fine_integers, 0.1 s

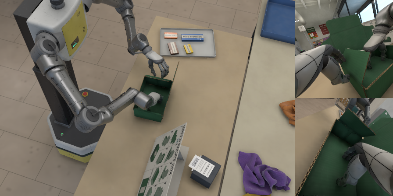R 576 -51 18, 6 1 -100, 18 98 2, 71, tips 11 5 134, 25 93 135, 7 93 135, -11 95 131. L 549 118 101, 36 -40 -84, -87 17 -46, 49, tips 14 -21 133, 24 -85 135, 6 -87 135, -11 -91 131. Base. Camera 905 -1062 1713, -19 52 -83, 94 35 1
57600,-5122,1805,2773,30678,185,7103,1123,545,13352,2496,9253,13517,654,9283,13527,-1114,9465,13135,54890,11770,10071,-17843,23676,-8711,4910,1379,-2100,13324,2416,-8535,13515,609,-8724,13480,-1142,-9064,13123,0,0,0

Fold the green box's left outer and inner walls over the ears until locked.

57513,-5354,326,2718,30709,357,6768,1131,984,13340,2497,9350,13548,651,9234,13533,-1119,9497,13135,55248,11038,10169,-14683,25359,-8224,6359,1212,-1206,13334,2616,-9635,13515,607,-8930,13489,-1144,-9063,13122,0,-2,0
